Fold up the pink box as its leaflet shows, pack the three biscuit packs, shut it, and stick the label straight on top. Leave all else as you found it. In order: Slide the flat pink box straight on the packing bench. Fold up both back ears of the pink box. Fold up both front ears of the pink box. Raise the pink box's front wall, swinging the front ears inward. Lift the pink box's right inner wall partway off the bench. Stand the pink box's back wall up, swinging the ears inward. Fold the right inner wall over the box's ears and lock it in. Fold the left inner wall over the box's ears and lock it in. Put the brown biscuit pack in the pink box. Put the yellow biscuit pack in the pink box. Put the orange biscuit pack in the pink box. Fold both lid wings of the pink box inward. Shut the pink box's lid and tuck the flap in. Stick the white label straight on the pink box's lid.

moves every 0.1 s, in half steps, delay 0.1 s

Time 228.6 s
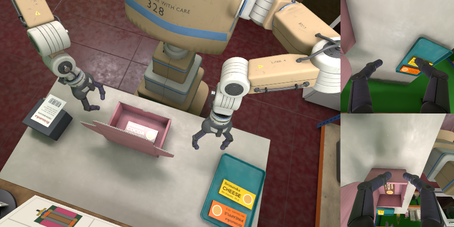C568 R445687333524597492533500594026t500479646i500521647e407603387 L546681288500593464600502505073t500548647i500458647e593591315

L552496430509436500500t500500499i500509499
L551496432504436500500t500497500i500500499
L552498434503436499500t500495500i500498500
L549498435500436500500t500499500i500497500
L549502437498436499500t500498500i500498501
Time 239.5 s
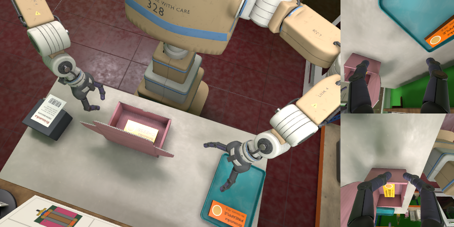C568 R445687333524597492533500594026t500479646i500521647e407603387 L549681271460591486535500406126t500576645i500425646e615602319

L535498419503438508500
L532496420504438506500
L532498420503436504500
L531508424503442504500
L529520427503452504500
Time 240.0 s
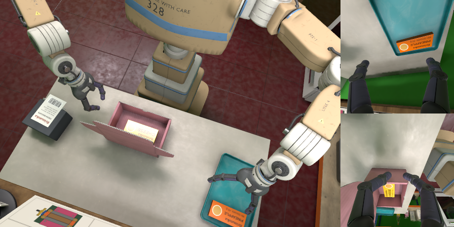C568 R445687333524597492533500594026t500479646i500521647e407603387 L559681248468589467580507440126t500576645i500425646e611605316

L525536439501470503500
L518542460498488499500
L509528482
hold
L498496504
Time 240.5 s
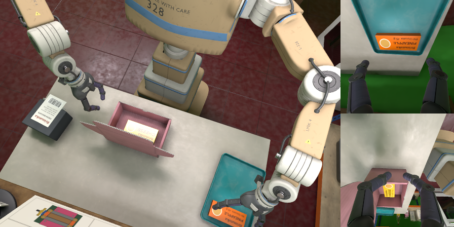C568 R445687333524597492533500594026t500479646i500521647e407603387 L565690234475589462592509461126t500576645i500425646e600612312

hold
hold
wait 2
L497496505
L496496507
hold
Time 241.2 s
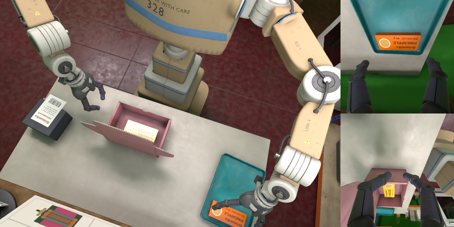C568 R445687333524597492533500594026t500479646i500521647e407603387 L564690234475589462591509460126t500576645i500425646e600612312

hold
L500522504
L500550504
L500558504
L498550504
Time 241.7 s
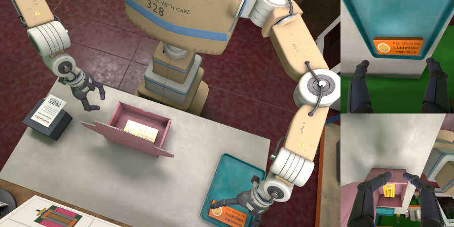C568 R445687333524597492533500594026t500479646i500521647e407603387 L564697234475589462591509460126t500576645i500425646e600615312

L498540504
L497534505
L495524506497500496500
L489512508496500494500e483504498
L489506508495500491500e481498497
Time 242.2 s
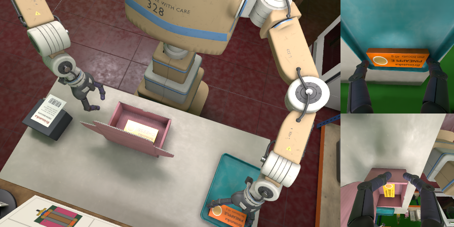C568 R445687333524597492533500594026t500479646i500521647e406603387 L564707234476589461592507460126t500576645i500425646e597622311

L495504506495500488500
L497502505495500491500
hold
hold
Lt500494501i500505500
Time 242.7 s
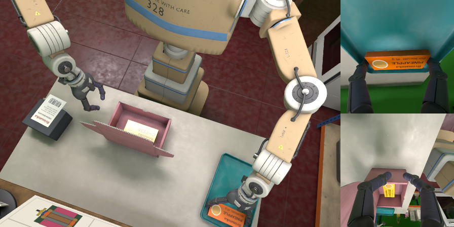C568 R445687333524597492533500594026t500479646i500521647e407603387 L563708235482589458592500460126t500576645i500425646e595621311

Lt500493501
Li500506500
Lt500498501i500505502
Lt500495502i500511504
Lt500493503i500512505
